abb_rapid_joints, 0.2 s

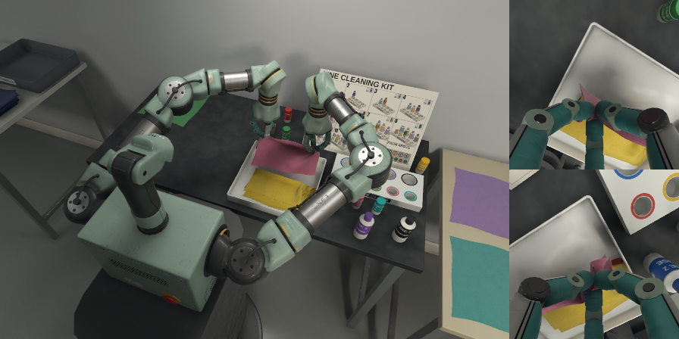R joints 114 39 -102 85 -117 120 -26, 544 -266 160, 1 -7 -100, -87 -49 3, 3, tips 0 -10 145, 8 4 144, -8 5 145. L joints 116 -11 -111 51 -93 110 -10, 546 -81 160, 1 7 -100, 86 -50 -3, 3, tips 0 10 146, 8 -5 145, -8 -4 145. Torso joints 242. Base. Camera -248 -341 946, 61 22 -76, 35 -94 0
T_ROB_R: MoveAbsJ [113.9,38.6,-101.9,84.6,-116.5,120.4,-25.9], vmax, fine, tool0;
T_ROB_R: g_MoveTo 2.6;
T_ROB_R: Set_thumb [0.0,-9.6,145.0];
T_ROB_R: Set_index [7.9,3.8,144.3];
T_ROB_R: Set_middle [-8.5,4.6,144.9];
T_ROB_L: MoveAbsJ [115.8,-10.5,-110.6,51.4,-93.3,110.5,-9.6], vmax, fine, tool0;
T_ROB_L: g_MoveTo 2.9;
T_ROB_L: Set_thumb [0.0,10.3,145.9];
T_ROB_L: Set_index [8.0,-4.9,145.4];
T_ROB_L: Set_middle [-7.8,-3.8,145.0];
Set_torso [242.1];
Set_base [0.0,0.0,0.0];

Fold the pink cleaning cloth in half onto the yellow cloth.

T_ROB_R: MoveAbsJ [113.1,40.8,-100.2,88.9,-118.2,117.3,-22.2], vmax, fine, tool0;
T_ROB_R: g_MoveTo 0.0;
T_ROB_R: Set_thumb [0.0,2.1,138.2];
T_ROB_R: Set_index [-7.1,-3.9,134.4];
T_ROB_R: Set_middle [8.2,-4.9,134.1];
T_ROB_L: MoveAbsJ [116.2,-8.7,-109.3,57.6,-95.0,105.4,-2.8], vmax, fine, tool0;
T_ROB_L: g_MoveTo 0.0;
T_ROB_L: Set_thumb [0.0,-3.0,138.8];
T_ROB_L: Set_index [-8.8,5.3,134.4];
T_ROB_L: Set_middle [8.2,5.1,134.0];
